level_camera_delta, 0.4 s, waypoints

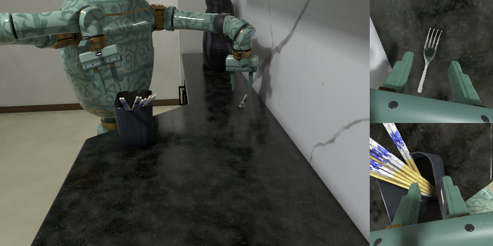R -229 300 945, 23 95 -21, -97 21 -14, 32. L 202 390 1203, 5 99 15, -96 0 28, 51. Camera 479, -1 40 91, 100 3 0

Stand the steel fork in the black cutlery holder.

R500500500 L500575503500499500496
